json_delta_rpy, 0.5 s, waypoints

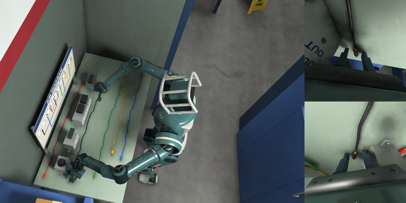R 572 -251 15, 16 -48 -86, 95 31 0, 40. L 581 459 19, 28 45 -85, -94 32 -13, 40. Base. Camera 268 835 1910, -5 -49 -87, -97 -18 15

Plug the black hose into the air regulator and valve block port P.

{"right": {"position": {"x": 0.0, "y": -0.3, "z": -4.8}, "rotation": {"roll": 0.7, "pitch": -0.1, "yaw": 0.0}, "grip": 0.00}, "left": {"position": {"x": 0.1, "y": -0.5, "z": -4.1}, "grip": 0.00}, "base": {"forward": -0.2, "left": -0.1, "turn_left": 0.0}}
